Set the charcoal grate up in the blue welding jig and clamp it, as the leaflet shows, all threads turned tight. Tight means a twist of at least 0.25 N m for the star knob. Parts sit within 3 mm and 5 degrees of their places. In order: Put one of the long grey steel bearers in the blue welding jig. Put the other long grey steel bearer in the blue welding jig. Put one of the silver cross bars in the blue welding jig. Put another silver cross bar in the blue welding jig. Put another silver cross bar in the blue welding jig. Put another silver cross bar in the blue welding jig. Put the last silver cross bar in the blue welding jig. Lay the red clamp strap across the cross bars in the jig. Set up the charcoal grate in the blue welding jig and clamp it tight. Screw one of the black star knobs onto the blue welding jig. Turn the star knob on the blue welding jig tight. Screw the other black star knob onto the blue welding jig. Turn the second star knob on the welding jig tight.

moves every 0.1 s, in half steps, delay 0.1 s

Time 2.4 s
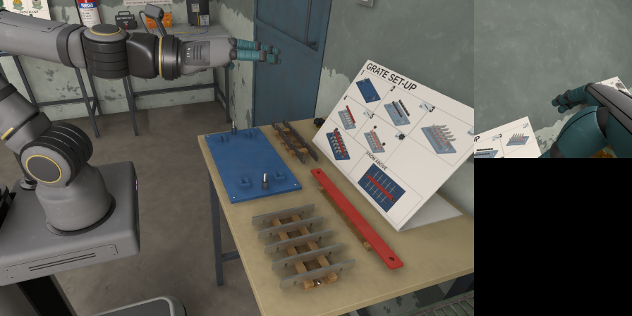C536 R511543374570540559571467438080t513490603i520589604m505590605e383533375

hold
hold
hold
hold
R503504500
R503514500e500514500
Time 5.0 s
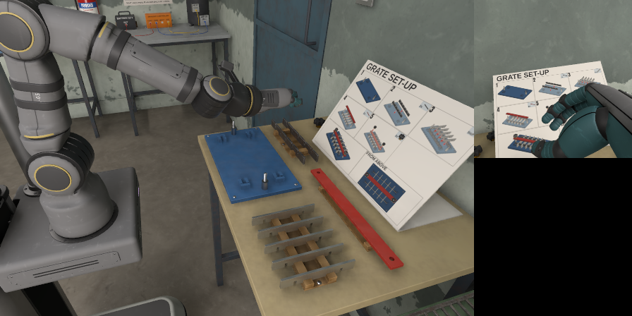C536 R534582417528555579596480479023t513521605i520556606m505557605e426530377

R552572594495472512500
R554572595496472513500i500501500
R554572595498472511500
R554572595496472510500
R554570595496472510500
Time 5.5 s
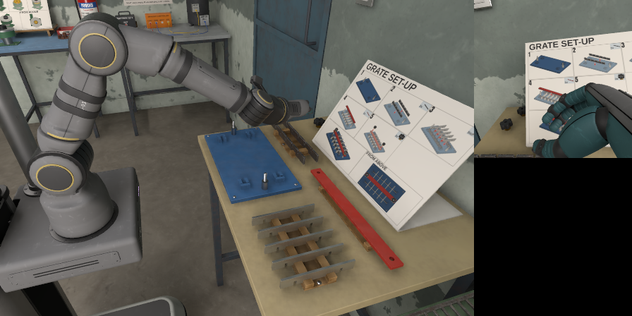C536 R545599440504559581599490503020t513523605i520556605m505556605e451539383

R554570595495472512500
R551574590496474510500
R546576580496478510500
R534572561497486506500
R522562539497492503500
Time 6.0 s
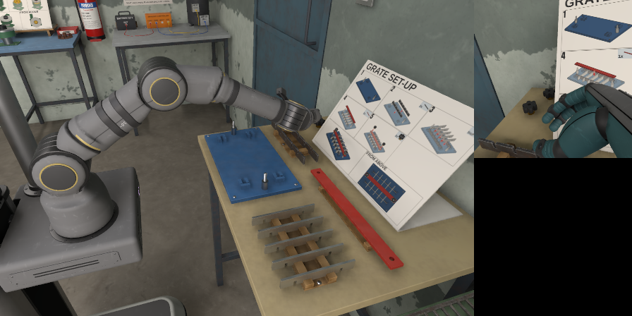C536 R556616461481561577597499525020t513523605i520556605m505556605e470562393

R511538518500498500500
hold
hold
hold
hold
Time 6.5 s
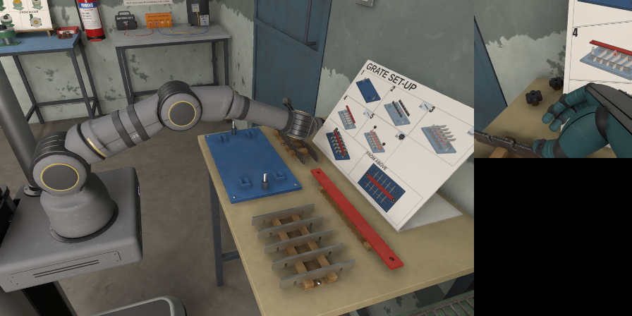C536 R558625466477561576596500529020t513523605i520556605m505556605e474573397

hold
R501498499
R503496497
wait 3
R493520505
R488542510
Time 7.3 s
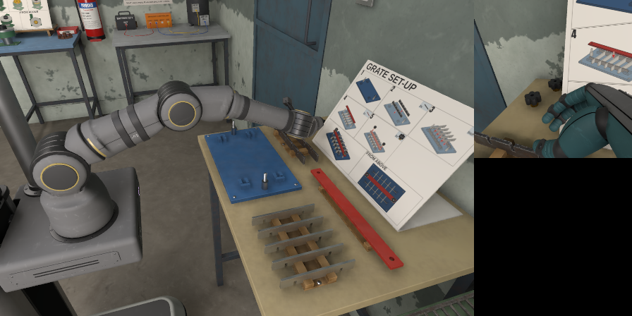C536 R559624466478561576596500528020t513523605i520556605m505556605e474573396

R489556512
R495552506
R497532503
R499514499
hold
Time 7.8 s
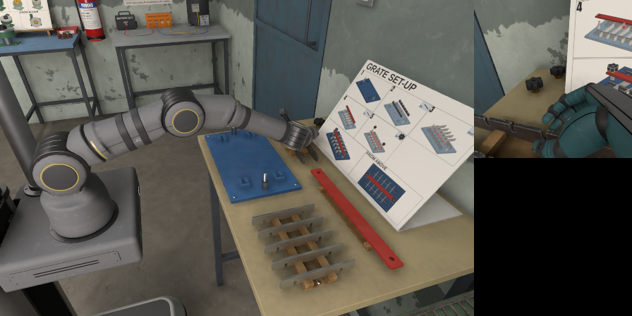C536 R557634468477561576596500528020t513523605i520556605m505556605e476577397

hold
hold
R500500500t500506500i500496501m500495500
hold
R500502500t500506500i500495500m500495500
Rt500506500i500493500m500494500
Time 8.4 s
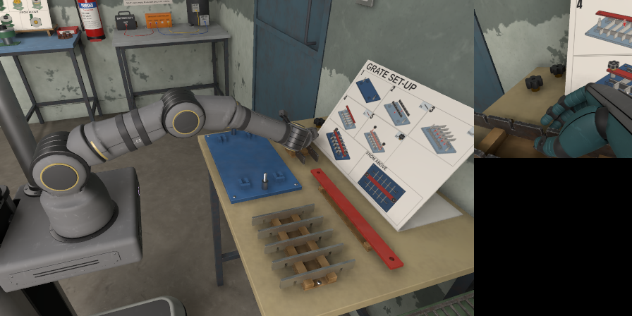C536 R557635468477561576596500528012t513527605i520553606m505552605e476578397

R500500497t500505500i500493500m500495500
Rt500505500i500494500m500494500
Rt500506499i500494499m500494499
Rt500504499i499497499m500498499
Rt501509496i499495497m500497497
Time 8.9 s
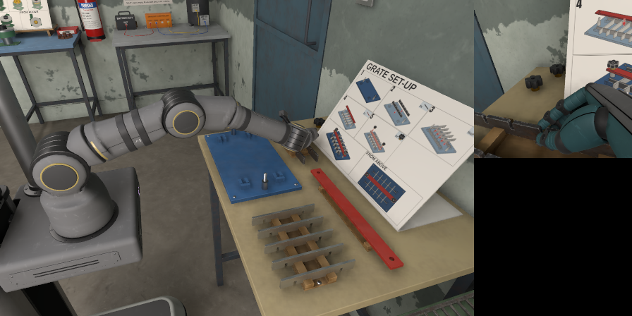C536 R557635468478561576596500528001t513532605i521546606m505546606e476578397

Rt501514494i498493497m499495496
Rt501515494m499494496
R500496500t501514495
R501484499
R501468499m500494498
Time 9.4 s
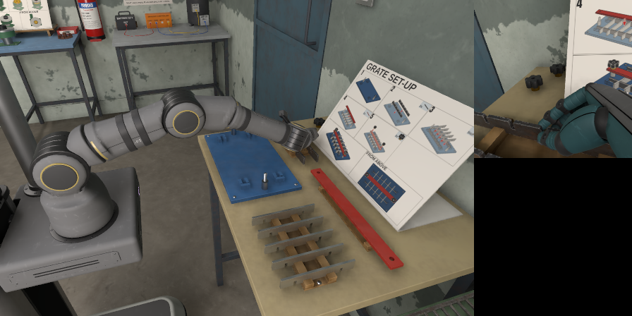C536 R557635468477561576596500528000t513533604i520545606m505546605e476578397

R499444499
R496428496
R484420488
R471422476
R443442456e455404472
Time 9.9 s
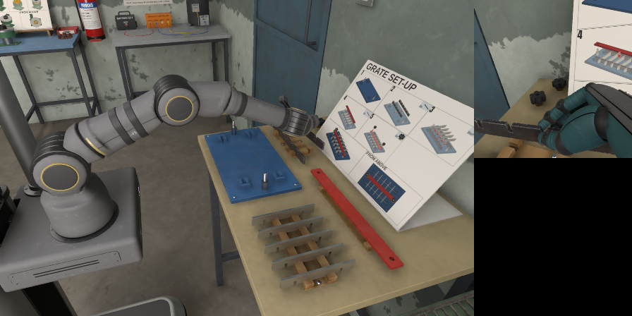C536 R556622467478561576596500528000t512533604i520545606m505546606e473570396

R416468437e444398460
R399488424499500501500
R394498423
R402516430
R415534439t503513495m499493496
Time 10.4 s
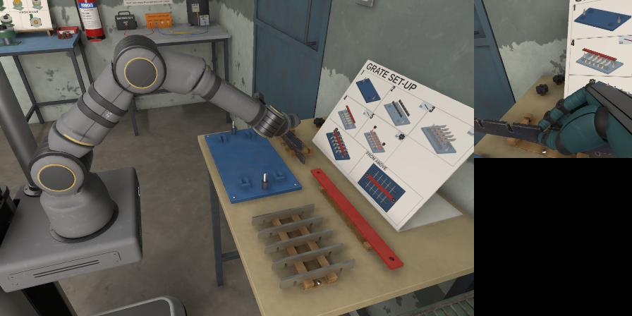C536 R536616453478561576596500527000t512533604i520545606m505546606e461548387

R441554457500498503500
R465558473
R484544488
R494520495499498501500
R499504499
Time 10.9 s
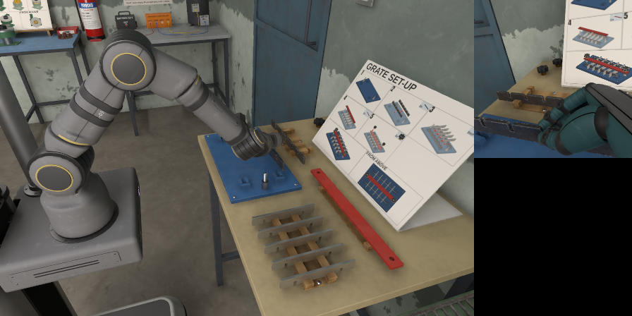C536 R526626445477561576596501528000t512533604i520545606m505546605e458545383

hold
hold
R501498499
hold
R501500499500502500500
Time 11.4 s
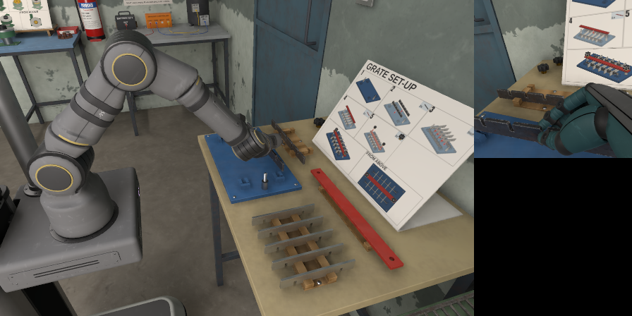C536 R526627445476561575596502529000t512533604i520545606m505546605e459545383

R499504499501508499500
R497510500501510499500
R497514500501512499500
R499514499500508500500
R499508499500506500500
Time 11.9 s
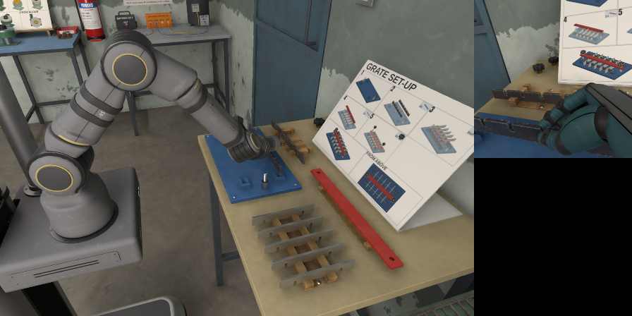C536 R526629445482561577597501523000t512533604i520545606m505546605e458545383

hold
hold
hold
R501502499501498501500
R501506499
R501512499
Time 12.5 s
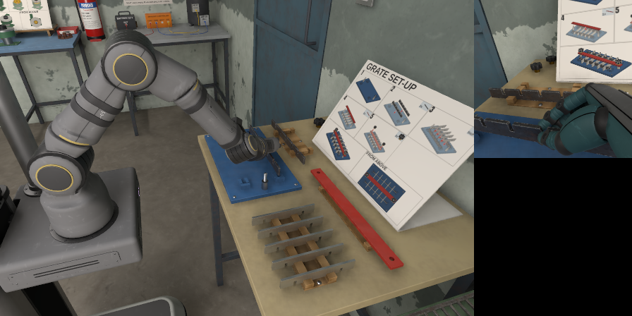C536 R525630446483561577598501521000t512533604i520545606m505546605e459546384

R501514499
R500516500
R500514500
R500510500
R500504497
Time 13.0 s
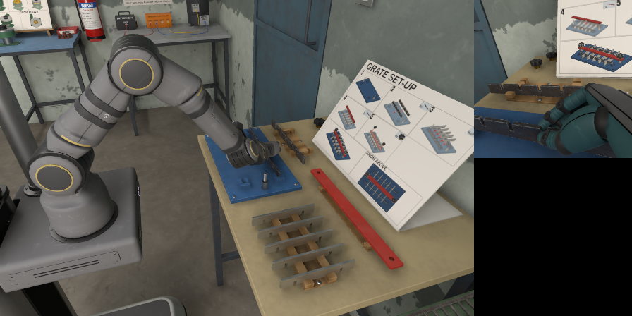C536 R525633446482561577598501522000t513533604i520545606m505546605e461548384

hold
Rt503513495i498492497m500494497
hold
R501500499t502510497i498494498m500495498
Rt500503499i499498499m500498499
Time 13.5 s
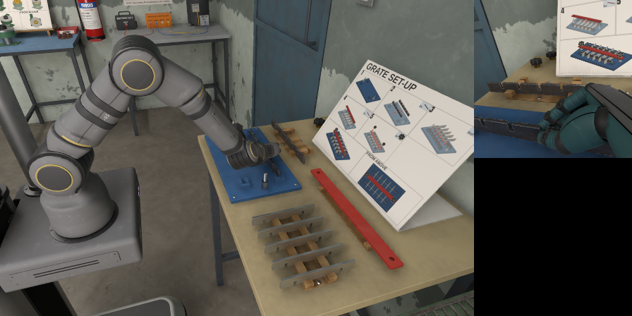C536 R525634445482561577598501522000t513533604i520545606m505546605e461548384

R500498500t500499500i500501500m500501500
Rt500499500
R500496500t500499500i500502500m499502500
R501480499t500498500i500503500m499503500
R501462499t500495500i500507500m500506500
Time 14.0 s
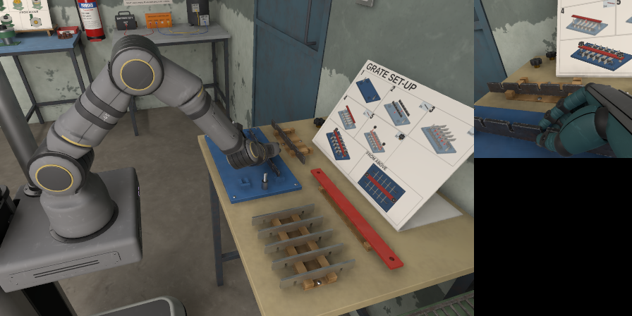C536 R525634445482561577598501522004t513531605i520547606m504548605e461548384

R504438501t500491500i500509500m501507500
R509426508t500493500i500507500
R532430524499496499500t500496500
R557446544499494499500i500501500
R579472559497492497500
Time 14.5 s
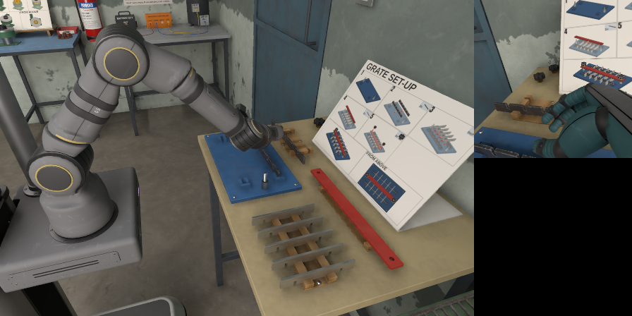C536 R529620448481561577597501523020t513523605i520556606m505555605e456543383

R585492564497494497500
R576520559497494497500
R563540549499496499500
R543554533
R525552517
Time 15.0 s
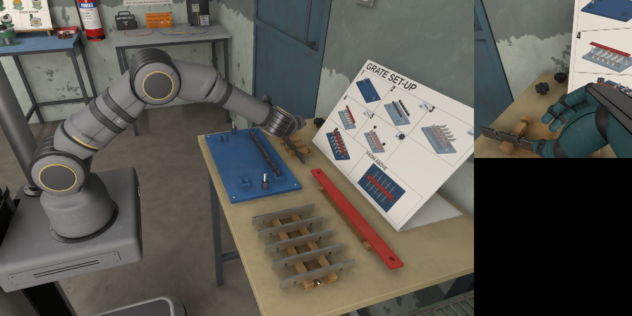C536 R545622461478563574596501528020t513523605i520556606m505555605e466555391

R510534507
hold
hold
R500500497
hold
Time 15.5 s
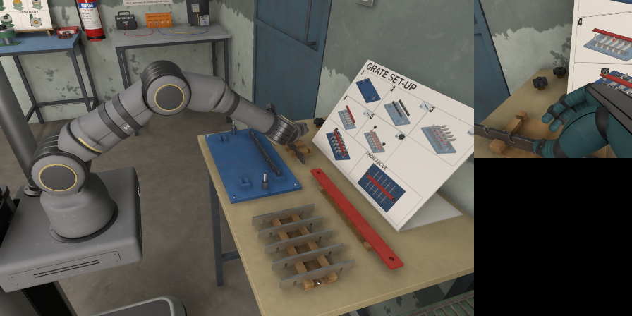C536 R547628463478563575596500528020t513523605i520556606m505555605e470562392

R500502500
R496512507
R494524513
R495532512
R497532506
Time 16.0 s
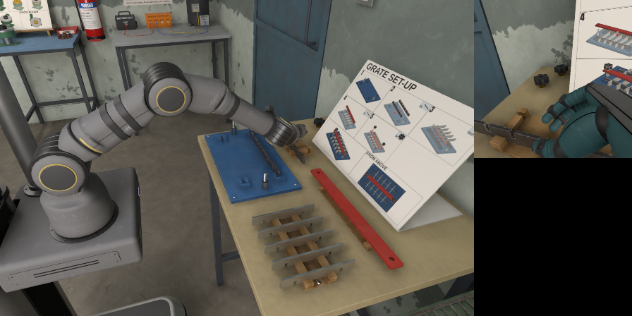C536 R547631464478563575596500528020t513523605i520556606m505555605e471563392

R501522501
hold
hold
hold
R499500499t500504500i500496500m500497500
Rt500506500i500494500m500495500
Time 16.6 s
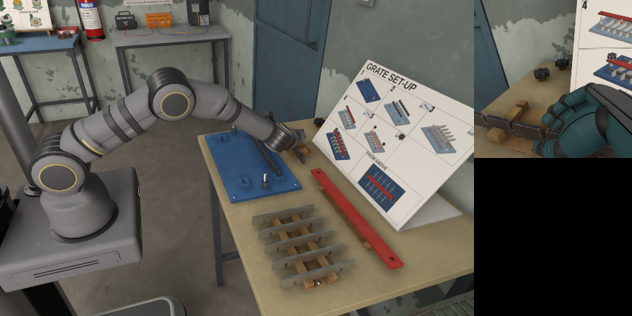C536 R547634465478563575596500528020t513523605i520556606m505555605e472565393

Rt500506500i500494500m500495500
Rt500506500i500493500m500495500
Rt500506500i500493500m500495500
Rt500506500i500493500m500495500
Rt500506500i500494499m500494500
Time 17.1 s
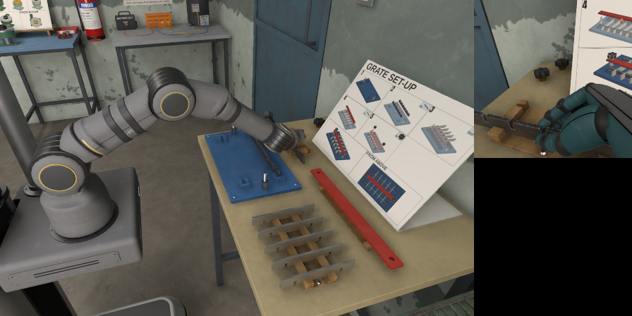C536 R547635465478563575596500528003t513531605i520547606m505548606e472565393

Rt500503499i499496499m500498500
R500500500t501508497i499495498m500498498
Rt501514494i498493497m500496496
Rt502516493i498492496m499494496
R501496499
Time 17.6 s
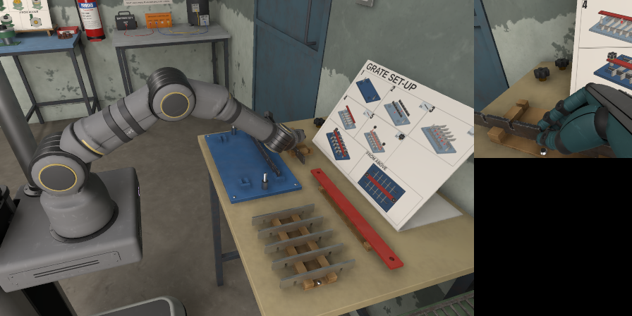C536 R547635465478563575596500528000t513533605i521545606m506546605e472565393

R501484499
R501468499t501514495
R499444499
R496428496
R484418488
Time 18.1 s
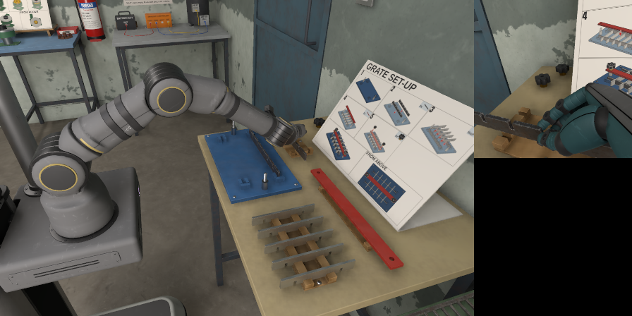C536 R547628465478563575596500528000t512533604i521544605m505546605e471563393

R465424476
R433446458500502500500e441422476
R407470445t504515495i498493498
R389490434500504503500
R384498432500504503500
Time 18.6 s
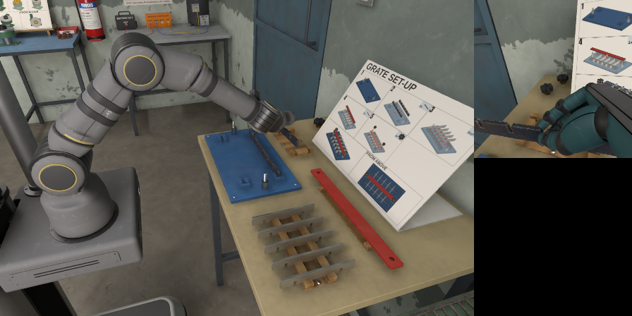C536 R534616457480563575596500526000t512533605i521544606m505546605e460548389

R383500429500504503500
R386502432i497492496m500494497
R395518437500502503500
R410536448
R437554462
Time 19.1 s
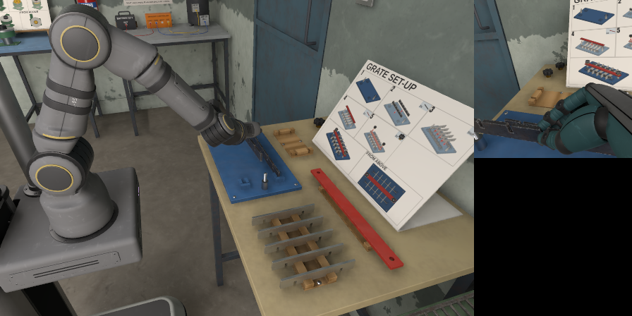C536 R509618442482562576597501523000t512533605i520544605m505546605e442535381

R464560478500500500500
R484544488
R494522495499500501500
hold
hold
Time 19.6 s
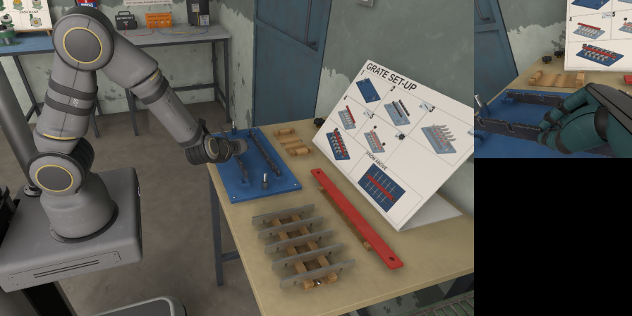C536 R502627438482563576597501522000t512533605i520544605m505546605e443535381

hold
hold
hold
R500500500
hold
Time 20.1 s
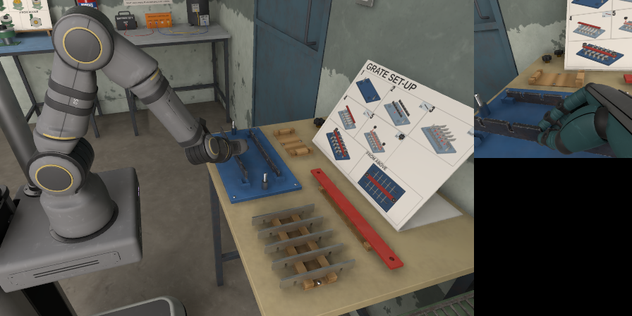C536 R502627438481563576597502522000t512533605i520544605m505546605e443535381

hold
hold
R500508500499502504500
R499516501496504507500
R499514501496504507500
R500506500
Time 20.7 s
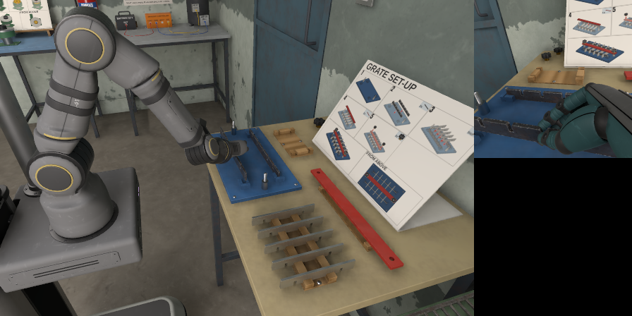C536 R502629438481563575598504521000t512533605i520544605m505546605e444536381

hold
hold
hold
R500502497
R500508497501502499500
R501512499
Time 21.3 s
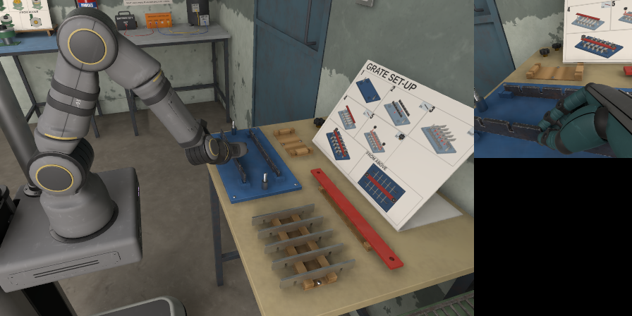C536 R501630439481563575598506520000t512533605i520544605m505546605e444536381

R501514499
R501514499
R501514499
R501510499t504515494i498492498
hold
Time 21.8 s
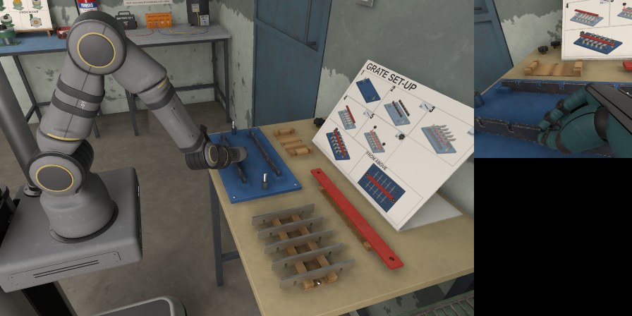C536 R502634438482563575598505520000t512533605i520544605m505546605e447537382

hold
hold
hold
Re509502478
R500502500e514504464
Re515506454
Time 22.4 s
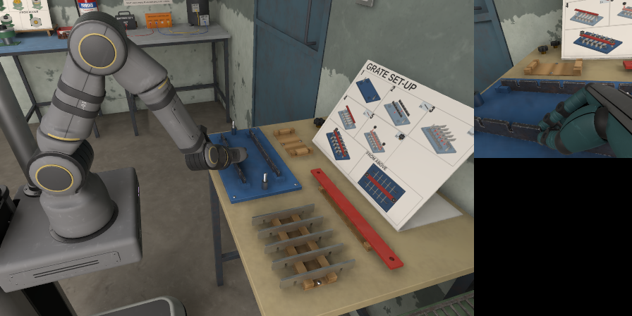C536 R501634438482563575598505520000t513533605i520545606m505546605e448538381

Re512508457
Re512510454
Re513512453
Rt502513495i499493497e513514450
Rt501505498i499497499m500498499
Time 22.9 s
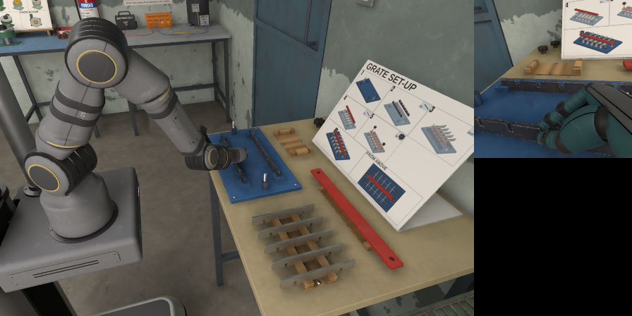C536 R501634438482563575598505520000t513533605i520545606m505546605e451539371

R501498499t500499500i500501500m500501500
Rt500499500
Rt500499500i500502500m500502500
R501482501t500498500i500502500m500502500
R503460500t500496500i499505500m500505500
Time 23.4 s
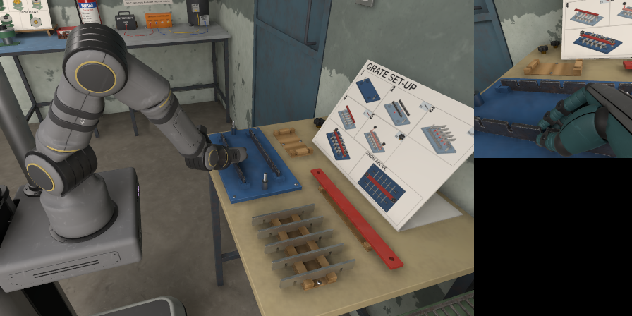C536 R501634438482563575598505520003t513531605i520546606m505548605e452540367

R504432493499502501500t500491499i499512500m500509500
R505416483496506502500t500493500i500510500m500506500
R514426461489516501500i500505499
R523450439482526502500
R530474422478532504500
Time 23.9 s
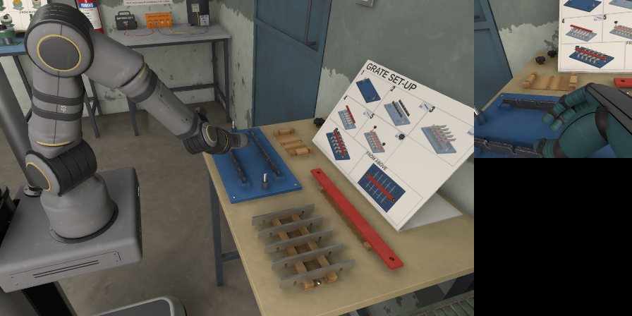C536 R503620435484565574599506516020t512523605i520557606m505555605e437533371

R533488416475534504500
R534494415476536503500
R533496416476536503500
R534498415476536503500
R536498413476536503500
